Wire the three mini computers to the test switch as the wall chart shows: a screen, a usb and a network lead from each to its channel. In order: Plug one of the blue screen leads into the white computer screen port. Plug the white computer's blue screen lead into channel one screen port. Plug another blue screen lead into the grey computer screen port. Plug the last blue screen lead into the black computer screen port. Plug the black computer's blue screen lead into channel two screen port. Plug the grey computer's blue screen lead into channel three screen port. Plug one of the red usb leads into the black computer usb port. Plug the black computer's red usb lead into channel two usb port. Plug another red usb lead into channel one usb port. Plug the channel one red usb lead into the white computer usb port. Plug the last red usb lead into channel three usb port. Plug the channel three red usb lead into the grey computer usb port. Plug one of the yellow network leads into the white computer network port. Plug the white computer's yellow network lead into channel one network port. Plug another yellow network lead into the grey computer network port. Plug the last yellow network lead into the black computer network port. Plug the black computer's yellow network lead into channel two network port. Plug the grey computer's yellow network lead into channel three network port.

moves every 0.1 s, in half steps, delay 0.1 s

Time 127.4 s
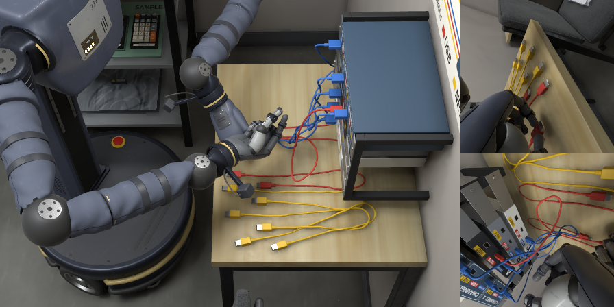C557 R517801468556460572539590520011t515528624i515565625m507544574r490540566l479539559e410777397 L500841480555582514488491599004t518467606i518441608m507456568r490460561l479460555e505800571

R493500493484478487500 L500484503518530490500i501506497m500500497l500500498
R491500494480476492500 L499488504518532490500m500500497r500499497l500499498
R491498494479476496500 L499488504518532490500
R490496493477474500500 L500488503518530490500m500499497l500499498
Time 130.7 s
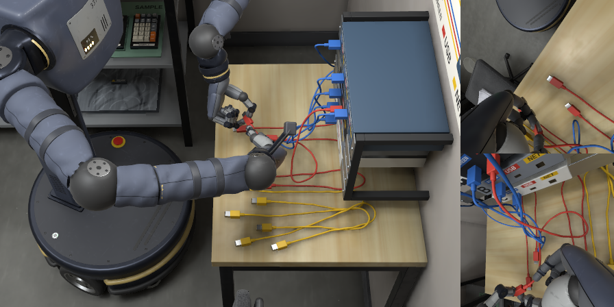C557 R505820473465537586567574495012t515528624i515565625m507544574r490540566l479539559e431762408 L501825484573549452561422512005t518468607i518441608m507455563r490457556l478458551e512765577

R492492500487514499500 L500500503480528503500
L500502503479528502500
R499498499499502501500 L500502503480528500500
L500502503482528502500
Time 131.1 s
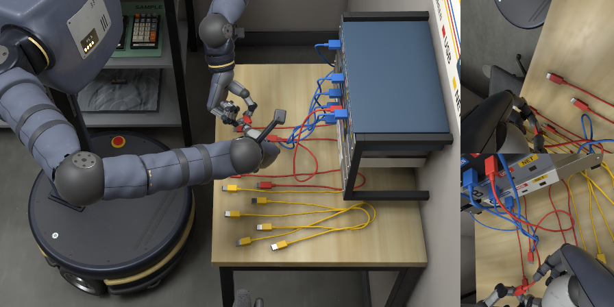C557 R504819473471542586567573487012t515528624i515565625m507544574r490540566l479539559e429758406 L501825484560541431564424511005t518468607i518441608m507455563r490457556l478458551e510768590

R500500500 L501500501482526502500
L501500501484522502500
L500500500490516501500
L500500500494508500500
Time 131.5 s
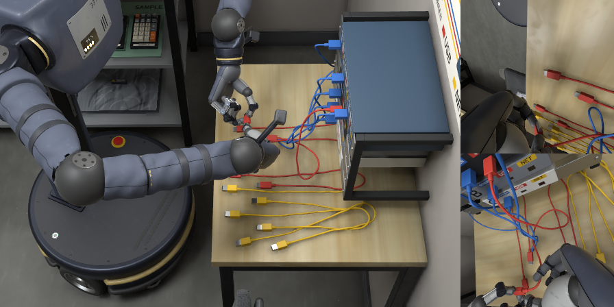C557 R504819473471542586567573487012t515528624i515565625m507544574r490540566l479539559e429758407 L500825484548534419566426509005t518468607i518441608m507455563r490457556l478458551e509769597

hold
hold
hold
R494504511499502501500e501488504
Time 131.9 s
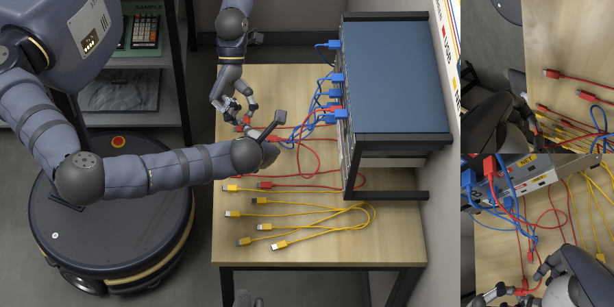C557 R504819473471542586567573487012t515528624i515565625m507544574r490540566l479539559e429758407 L500825483547533418566426508005t518468607i518441608m507455563r490457556l478458551e508769597

R490510524
R486512534499502501500
R488512535t500504500i501496500
R489512531t500505500i501495500
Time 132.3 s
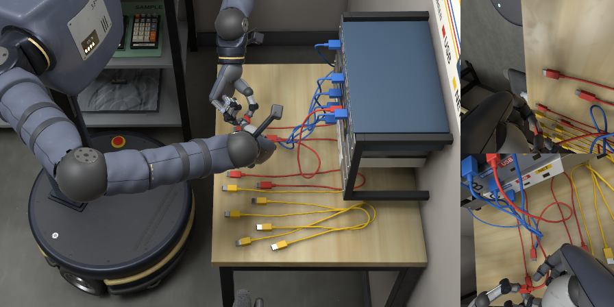C557 R501822480472543586566574485009t515529624i516564626m507544574r490540566l479539559e430756408 L500825484547533418566426508005t518468607i518441608m507455563r490457556l478458551e508769597

R492512523t500505500i501495500
R494508511t500504500i500495500 Lt499495498
Rt500504500i500495500 Lt499494497i502508495
R499500501500502500500t500504500i500495500 Lt499493496i502509494
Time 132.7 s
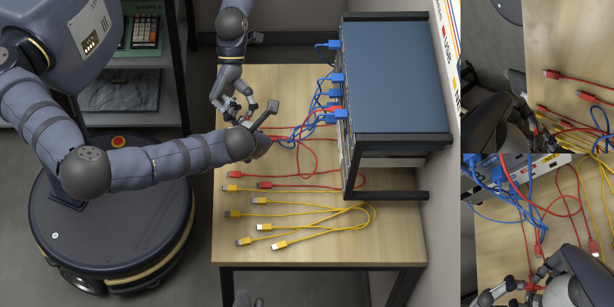C557 R501823481472543586566574485002t515534624i516558626m507544574r490540566l479539559e430756408 L500825484547533418566426508005t518468607i518441608m507455563r490457556l478458551e508769598

Rt500504500i501494500 Lt500491496i502511494
Rt500505498i501493498r500500499 Lt500490495i502512493
Rt502520493i504480492m500499498r500500497l500500498 Lt501489495i503513493
R500498503503500500500t503532486i506468483m500500497 Lt501488494i503513492
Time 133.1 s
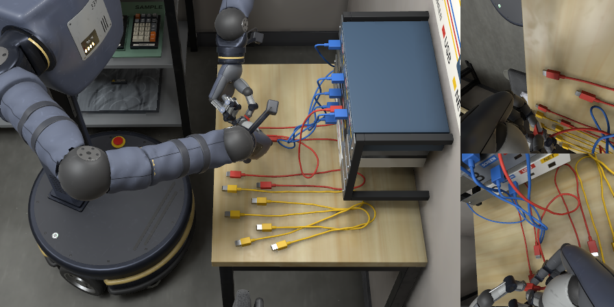C557 R500824481472543586566574485000t516537624i522555626m507544573r490540565l478539558e430756408 L500825484547532418566426508004t517467606i522441608m507455563r490457556l478458551e508769598

R500498503t504535483i505465480r500500497l501500497
Ri500466480m500500497r500500497 Li497512493
Rm500500497r500500497l501501498
Ri506466480m500500497r500500497l501501498
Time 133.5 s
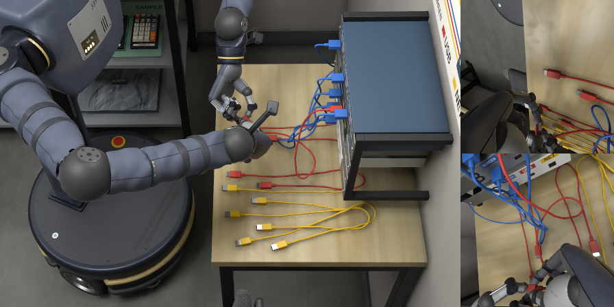C557 R501823482473542587566574485000t510538624i517554626m507545570r490540562l479540556e430757408 L500825484547533418566426508003t516467606i524442608m507455563r490457556l478458551e508769598

Rt509534483m500500497r500500497l500500498 Lt502495498i498507496
Rm500500497l500500498 Lt500501500i502501499
Rm500500497r500501497l500500498 Lt500503501i502500500
Lt500504500i502498500
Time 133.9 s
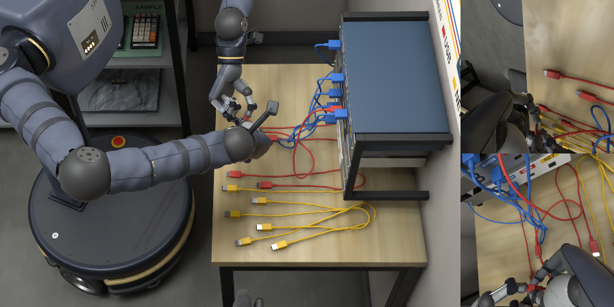C557 R501823482473542587566574485000t510538624i517554626m507545567r490540559l479540553e430757408 L500825484547532418566426508005t516468606i525441608m507455563r490457556l478458551e508769598

Rm500500497l500501498 L503500500499502501500t500505502i502497500
L500500500497502500500t500508500i501490499m500501503r500502502l500501502
Rr499501499 Lt500512500i496481499m500501506r500501504l500502503
Lt499509499i493484500r500503504l501502506
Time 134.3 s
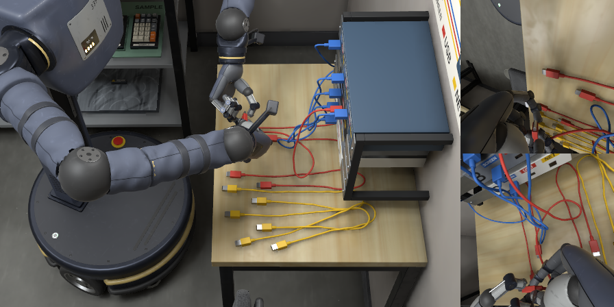C557 R500823482472542587566574485000t508538623i517553625m507545564r490542557l478541551e430757408 L500825483546531417566426509022t516479607i525427607m507456567r490458559l478460553e508770598

L500500500500502500500t500506499i492492500m500500506r500501506l500501504
Ri506467481m500500498r500501499l500501499 Li494500500m499500506r500501503l500500503
L496496507t501501500i496502500r500500502l500500502
L489492520r500500502
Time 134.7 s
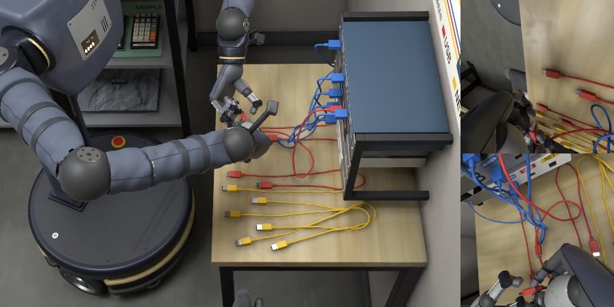C557 R501823482472542587566574485000t504539623i518550625m507546563r490542556l478542551e430757408 L500825484545532417567426508027t516482606i518423607m506456573r490460563l478460557e508769599

L482486533500498500500m500500501
L476482541r500500502l501500501
Rt518528487i504481487r500501500 L476484538503498500500r500500502
Rt510513493i501497498 L483488528503498500500
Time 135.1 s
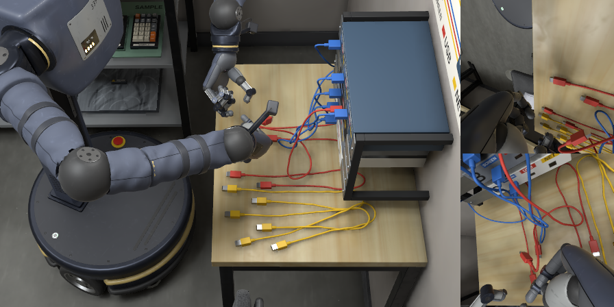C557 R500823482472542587566574485000t509557615i521527612m507546562r490543556l478542550e430757408 L496821492546532417566426509027t516482607i517424608m506456574r490460565l479460559e505768606

Rt510512494 L492494514l500501501
hold
hold
Rt508512494
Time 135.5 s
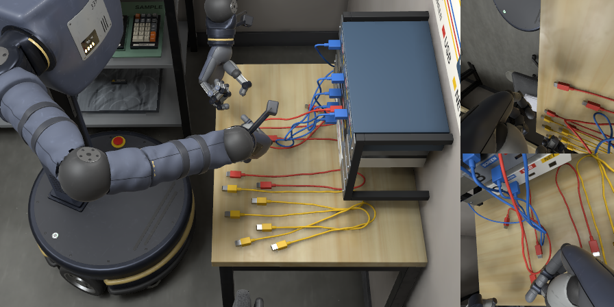C557 R501823482472542587566574485000t511557616i521527613m506547562r490543556l478542550e430757408 L495821494547533418566426509027t516482607i517424608m506456574r490460566l479461560e505768608

Rt507512494m500498500 L499500501
Rt504479509i495524513m500498501r500499501l500499501
Rt504482509i496524513m500497512r500497510l501497509
Rt504483507
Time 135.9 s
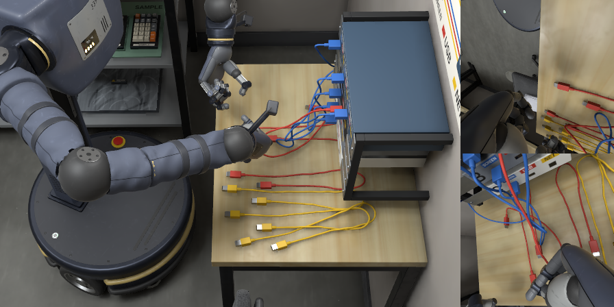C557 R501823482472542587566574485000t509550620i519538620m506544569r490541561l478540555e430757408 L495821494547533418566426508027t516482607i517424608m506456574r490460566l479461560e505768608

Rt505490504m500499509
Rt505484503i499520505r500500502l500500502 L501500501500498503500t501495500i500505500
R500500500500502500500t504477503i498524505r500500501 L504504504499492507500
Rt503479503i499522505 L509508508499484513500i500505500
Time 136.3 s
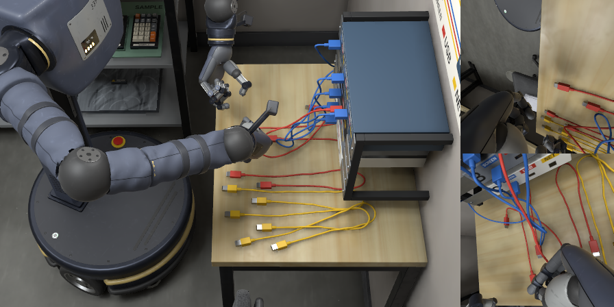C557 R501823482473542587566574485000t509540622i518549624m506544574r490540566l479539559e430757408 L495821494548533419568427510022t517479607i517427608m506456574r490460566l479461560e504768608

Rt504487502i499517503 L513514513497476517500t500498500i500505500
Ri499507500 L516518515497472523500t500499500
L519518515496470524500t500499500i500503500
R499500499501502499500t502500500 L519518515496470524500t500500499i500503499
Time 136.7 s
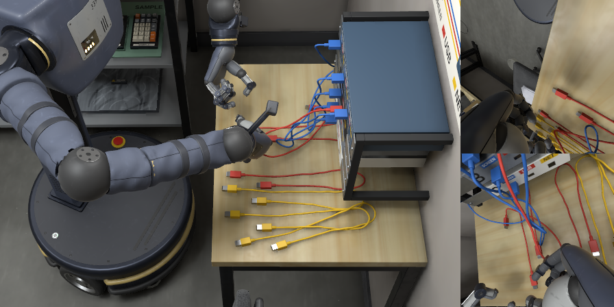C557 R501823482473542587566574485012t513527624i517566626m506544574r490540566l478539559e430757408 L499825497558540429575439526018t517477607i517432608m506456574r490460566l479461560e503772612

Ri499500500 L517518517496470524500t500499500i500501500
L519516515496470524500t500498499i500502499
Rt501500501i499500500 L520518517497470523500t501493498i501506498m500500498r500500498l500499498
L520518517497470523500t500498500i500500501m500500501r500500501l501500500
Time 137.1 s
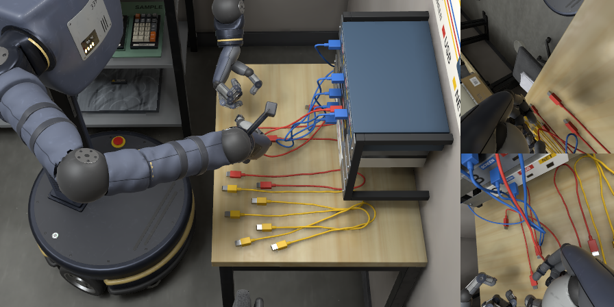C557 R500823482474541587566574485012t514527624i516566626m506544574r490540566l478539559e429757408 L503829501564549441576453544014t517474606i518435607m506456573r490460566l478461559e501776615

L519518515496470524500t500496499i500503499m500500499r500500499l500500499
L519516515496470524500t500501501i499497501m500500502r500500501l500500501
L519516515497470523500m500500501
L519518515497470523500
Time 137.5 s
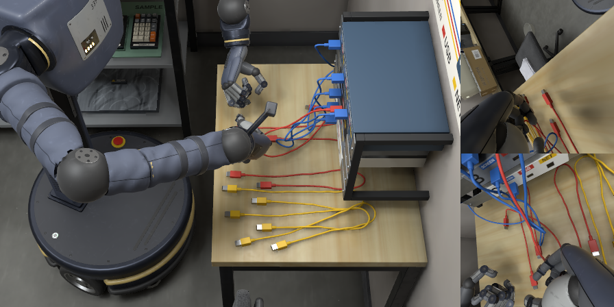C557 R500823482474541587566574485013t515527625i516566626m506544574r490540566l478539559e430757408 L508834506566561456570470564012t517472606i517434607m506457574r490460566l478461559e499779618

L521518515496470524500t500501501
L521518515496470524500
L520516517496470524500
L520516517499470524500
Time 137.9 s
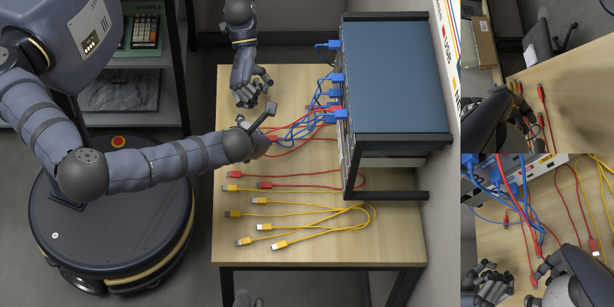C557 R501823482474541587566574485013t515527625i516566626m506544574r490540566l478539559e430757408 L512838510562572469558484580013t517473606i517433607m506457574r490460566l478461559e497781620

L521516515499470524500e497500506
L521516515496470524500
L521518515496470524500
L524518515496472521500
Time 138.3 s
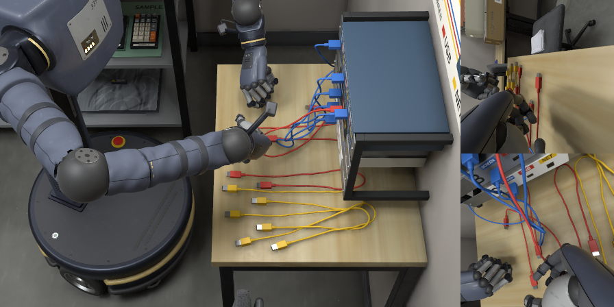C557 R500823482474541587566574485013t515527625i516566626m506544574r490540566l478539559e430757408 L516842514554582481541495591013t517473606i517433607m506457574r490460566l478461559e496782621

L530518512497474520500
L538518504497478517500
L549520495499486510500
R500500500 L559520488500492506500
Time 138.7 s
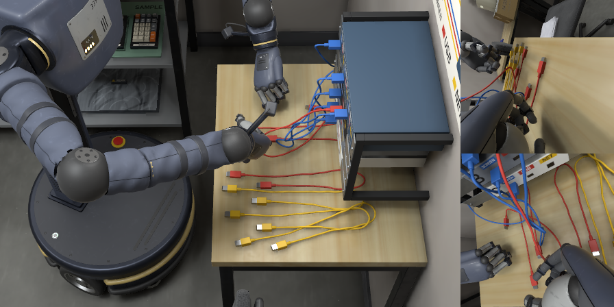C557 R500823482474541587566574485013t515527625i516566626m506544574r490540566l478539559e430757408 L526847514547587486528500596013t517473606i517433607m506457574r490460566l478461559e496784619

L564518484
L561514484
L551508485
L541502487
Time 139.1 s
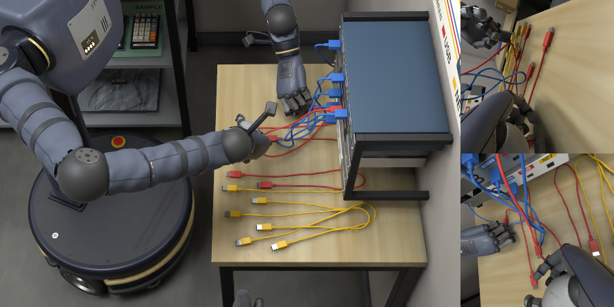C557 R501823482474541587566574485013t515527625i516566626m506544574r490540566l478539559e430757408 L537849511546588487527500596013t517473606i517433607m506457574r490460566l478461559e500784613

L535500490
L527500493t500495500i500505500
Le506494491
L503498500499500499500i501505500
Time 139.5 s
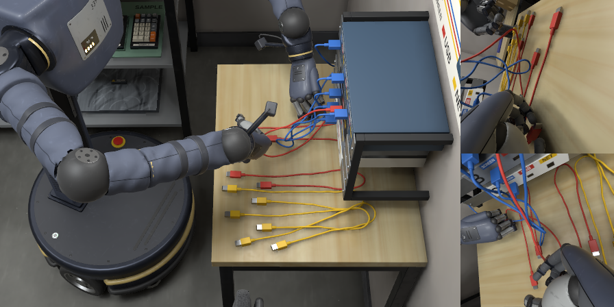C557 R501823482474541587566574485013t515527625i516566626m506544574r490540566l478539559e430757408 L542849510546588487527500596008t517470607i518436608m506457574r490460566l478461559e502784610

Li501505500
L499500501500500497500t500499500i500505500
Lt500499500i500505500
Lt500497500i500505500
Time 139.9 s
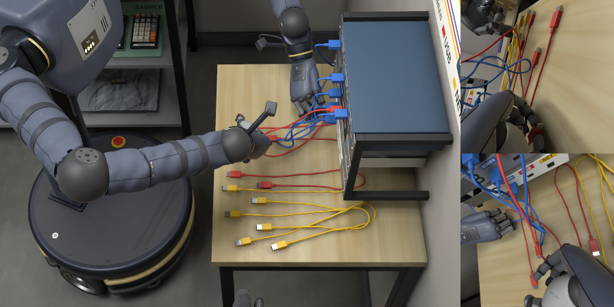C557 R500823482474541587566574485013t515527625i516566626m506544574r490540566l478539559e430757408 L542849510548587486527500596003t517467607i518442608m506457574r490460566l478461559e502784610

Lt501496500i501505500
L500500500499500499500i501505500
Lt500499499i500502499
L492500503t501493496i501507496m500500498r500500498l501500498
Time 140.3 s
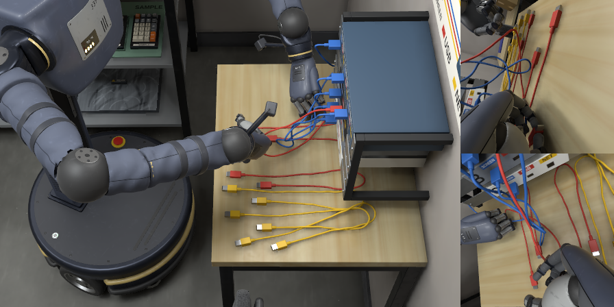C557 R500823482474541587566574485013t515527625i516566626m506544574r490540566l478539559e430757408 L542849510548586486527500596000t517466607i519445609m506457574r490460566l478461559e502784610

L476500507t501488493i502512492m500500497r500500497
L458496512t502486493i503513492m500500497l501500497
L441490517500502500500m500500497r500500497
L429486520500506503500m500500497r500500497l501500498
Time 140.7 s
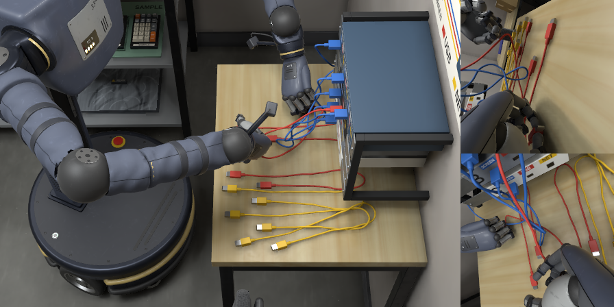C557 R501823482474541587566574485013t515527625i516566626m506544574r490540566l478539559e430757408 L534848512548586486528500596000t517465607i519445608m506457571r490460563l479461557e499784615

L422482522500510503500t502486492m500500497l501500498
R499498501 L422478522497514503500m500500497r500500497l500500498
R499494501503498494500 L428476516496520504500
R497490503506496486500 L438476509497524506500m500500497r500499497l500500498
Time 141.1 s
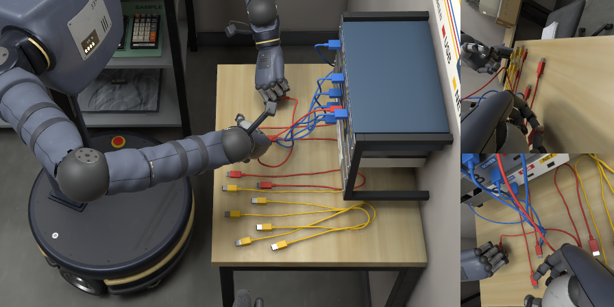C557 R500822482475541588568572486013t515527625i516566626m506544574r490540566l478539559e429757407 L516843516544587478540503592000t517465607i519445608m506456567r490460559l479461554e494782623

R494486503510492479500 L450476499497528506500
R494482503511492474500 L463476489496532507500m500500497r500499498l500499498
R494482506513492473500 L474474480496534507500
R496482507514490472500 L481472476496536507500
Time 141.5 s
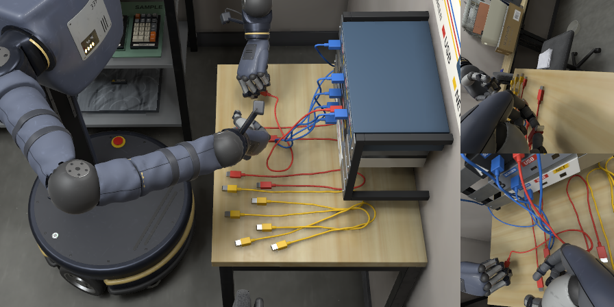C557 R499819483476538589581558497013t515527625i516566626m506544574r490540566l478539559e424762403 L508838513533588466560508580000t517465607i519445608m506456564r490459557l479460552e494779624

R494482506514490472500 L481474476494538509500m500499499r499499499l500499499
R496482504511492474500 L483472475493538507500e518504473
R496486504508494480500 L481472473493538507500
R497492503506496489500 L481474476493538507500m500499499r500498499l500499499
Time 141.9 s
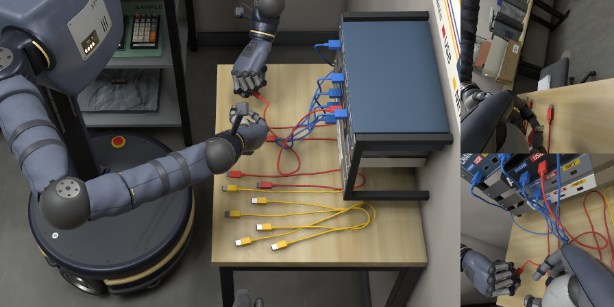C557 R498815484478536591590544505013t515527625i516566626m506544574r490540566l478539559e419770400 L503832508518588455579515559000t517465607i519445608m506456563r490458556l478459551e498781618

R497496500503498494500 L481474476496538507500
R500498500 L483474475496538507500
L483474475494536506500
L483476475493536507500
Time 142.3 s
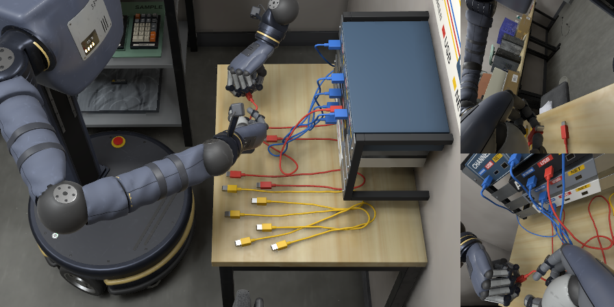C557 R498815484478535591591542506013t515527625i516566626m506544574r490540566l478539559e419771400 L499826502500586449592521535000t517465607i519445608m506455562r490457556l478458551e503783609

L483474475494536509500e522504443
L484476476496534507500e521498445
L489482480496528504500
L491488486497518503500
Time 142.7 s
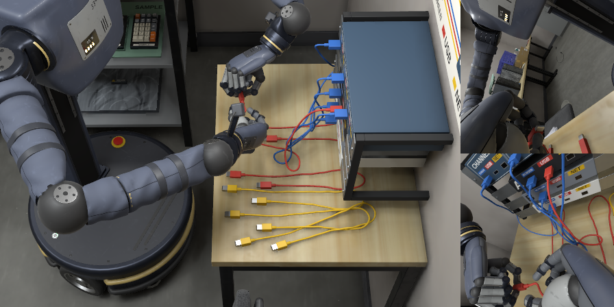C557 R498815484478535591590542506013t515527625i516566626m506544574r490540566l478539559e419771400 L496822498485584447596525514000t517465607i519445608m506455562r490457556l478458551e507784598

hold
L500498500500502500500
hold
hold
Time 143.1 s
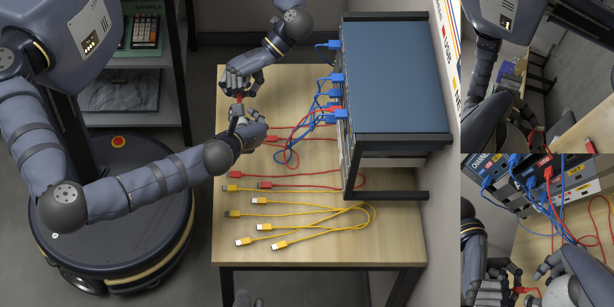C557 R498815484478535591590542506013t515527625i516566626m506544574r490540566l478539559e419771400 L495821497483583448596526510000t517465607i519445608m506455562r490457556l478458551e507784596

R497504509500500494500
R494508520500498489500
R492512531500498489500e507506504
R490514538500498489500t500505500i500495500e513502507
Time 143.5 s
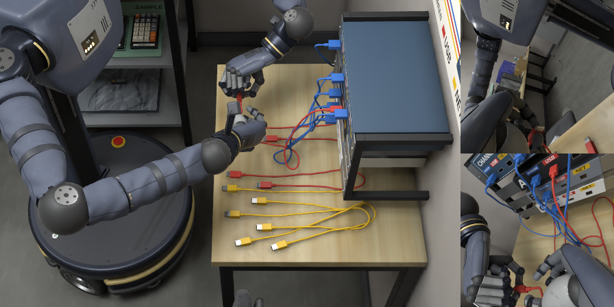C557 R497817489479537591593536507012t515527625i516566626m506544574r490540566l478539559e419772400 L495821497483583448596526510000t517465607i519445608m506455562r490457556l478458551e507784596

R492514534500498492500t500506500i500494500
R495510526t500506500i500494500
R497504514t500505500i500493500
Rt500505500i501494500
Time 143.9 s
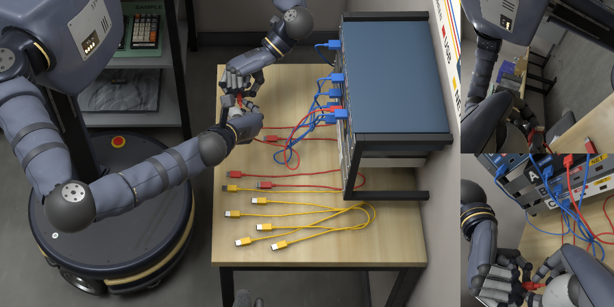C557 R496819493480538590594533507002t515534625i515559626m506544573r490540566l478539559e421773401 L495821497483584448596526510000t517465606i519445608m506455562r490457556l478458551e507784596

Rt500505500i500499500 L499500499
R497500503503500500500t500505500i500500499
Rt500502500i500498499
Rt501513495i503483494m500500499r500500499l500500499
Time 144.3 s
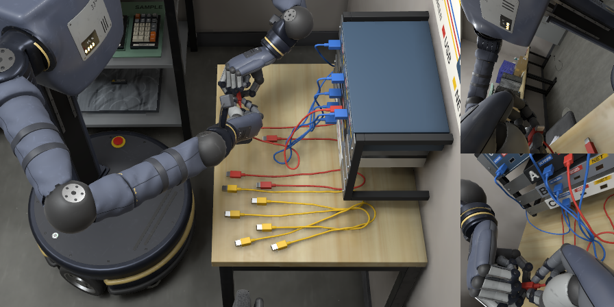C557 R496819493480537591594533508000t515538625i516559626m506544573r490540566l478539559e421774401 L495821497483584448596526510000t517465606i519445608m506455562r490457556l478458551e507784597

R500500503t503525488i506470487m500500497r500500497l501500497
Rt505533482i508463480m500500497
Rm500500497r500500497
Rt505533483m500500497r500500497l501501498
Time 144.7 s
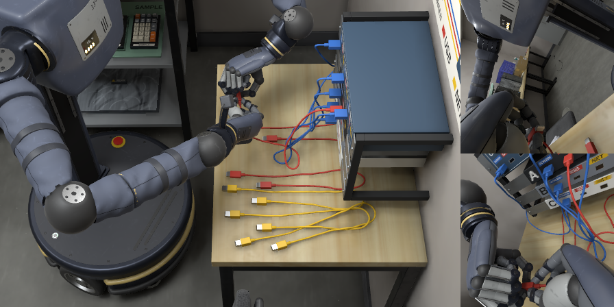C557 R496819494480536591594533508000t515539624i516556626m506544569r490540562l479540556e421774401 L495821497483583448596526510000t517465606i519445608m506455562r490457556l478458551e507784596

Rm500500497l501501498
Rm500500497r500500497l500500498 Lt501493497i502507496
Rm500500497r500500497l500500498 Lt499500500i500501500
Lt500502500i500499500
Rm500500497r500501497l500501498 L500500500499500499500t500503500i499497500
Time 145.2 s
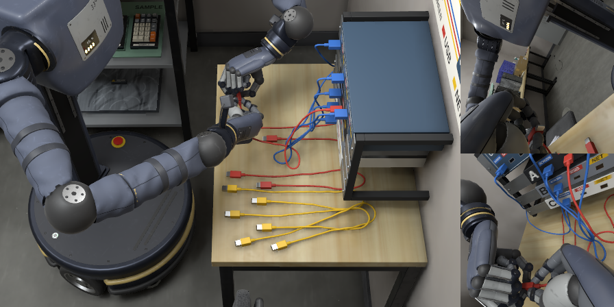C557 R496819494480536591594533508000t515539624i516556626m507544566r490540559l479540553e421774401 L495821497483583448596526510001t517466607i519445609m506455562r490457556l478458551e507784596

Lt500505501i499496499
Lt500508500i499490499m500501503r500501502l500501501
R500500500500502500500m500501499r500501499l500501499 L500500500499498501500t499516499i498482499m500501506r500504504l501503503
Lt498514500r500501505l500501504
